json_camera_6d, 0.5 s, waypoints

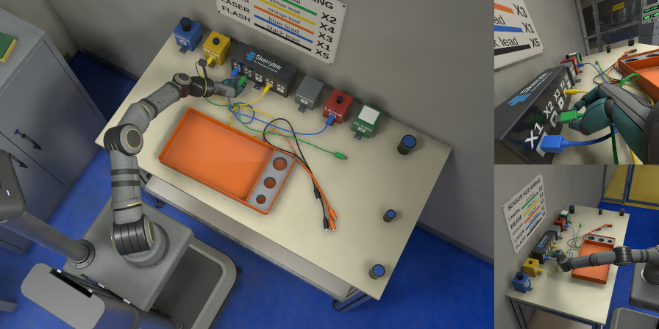R -19 -280 1774, 58 -46 67, 74 64 -21, 2, tips 6 30 103, 15 50 106, 5 38 53. Base. Camera 1619, -3 -34 -94
{"arm": {"position": [-0.019, -0.280, 1.774], "rotation": [0.332, -0.620, -0.710, 0.740, 0.638, -0.211], "gripper": 0.002, "thumb": [0.006, 0.030, 0.103], "index": [0.015, 0.050, 0.106], "middle": [0.005, 0.038, 0.053]}, "base": [0.000, 0.000, 0.000]}

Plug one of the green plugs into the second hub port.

{"arm": {"position": [-0.016, -0.278, 1.775], "rotation": [0.479, -0.516, -0.710, 0.710, 0.703, -0.032], "gripper": 0.000, "thumb": [0.015, 0.056, 0.092], "index": [0.018, 0.024, 0.092], "middle": [0.005, 0.038, 0.053]}, "base": [0.000, 0.000, 0.000]}
